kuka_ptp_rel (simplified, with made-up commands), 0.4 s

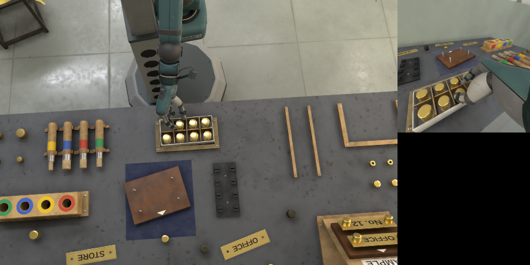R joints 107 -2 139 -8 52, -43 -461 59, 34 -51 -79, -83 -56 0, 15, tips 15 26 124, 15 68 126, 6 44 65. Torso joints 477. Base. Camera -61 -824 1207, 6 26 -96, 98 -21 1

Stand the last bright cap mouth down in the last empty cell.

PTP_REL {A1 0.04, A2 -4.05, A3 -2.29, A4 6.35, A5 -0.03}
GRIP(15.7)
SET_middle({middle_x 0.0, middle_y -0.2, middle_z 3.5})
